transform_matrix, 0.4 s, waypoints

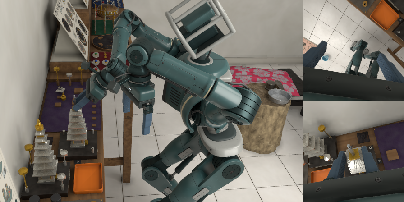R 508 98 203, 71 0 -70, -1 -100 0, 35. L 323 383 337, 2 3 -100, 37 -93 -2, 110. Base. Camera 423 1172 923, -15 -82 -55, -99 14 6
right matrix: 0.700 -0.006 0.715 0.508 -0.007 -1.000 -0.001 0.098 0.715 -0.004 -0.700 0.203; gripper: 0.035
left matrix: 0.928 0.371 0.020 0.323 0.370 -0.928 0.030 0.383 0.030 -0.021 -0.999 0.337; gripper: 0.110
base: 0.000 0.000 0.000

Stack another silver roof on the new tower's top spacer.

right matrix: 0.698 -0.029 0.716 0.471 -0.023 -1.000 -0.017 0.072 0.716 -0.005 -0.698 0.201
